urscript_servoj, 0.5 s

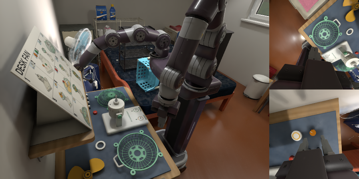R joints 8 75 11 49 3 31 -9, 638 -260 83, 23 0 -97, -2 -100 0, 46. L joints 26 16 9 131 0 25 16, 318 312 283, -1 0 -100, 66 -75 -1, 0. Torso joints 793. Base. Camera 605 650 754, -34 -74 -58, -93 37 6
servoj([0.1334, 1.3163, 0.1985, 0.8475, 0.0517, 0.5483, -0.1580]) # right
rq_move(132) # right
servoj([0.4451, 0.2741, 0.1554, 2.2824, -0.0063, 0.4373, 0.2758]) # left
rq_move(255) # left
set_torso([0.793])
set_base([0.000, 0.000, 0.0000])

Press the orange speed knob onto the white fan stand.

servoj([0.1265, 1.4739, 0.1176, 0.6884, 0.0533, 0.6046, -0.1501]) # right
servoj([0.4435, 0.2733, 0.1560, 2.2835, -0.0119, 0.4350, 0.2822]) # left
rq_move(241) # left
set_base([0.000, 0.000, -0.0005])
